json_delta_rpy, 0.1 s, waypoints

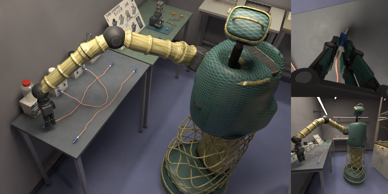R 953 -356 60, 2 13 -99, 18 -98 -12, 14. Camera 932 687 1298, -34 -59 -73, -89 45 5

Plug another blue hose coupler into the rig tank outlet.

{"arm": {"position": {"x": -1.1, "y": -4.7, "z": 5.4}, "rotation": {"roll": 2.5, "pitch": 0.5, "yaw": -8.5}, "grip": 0.00}}
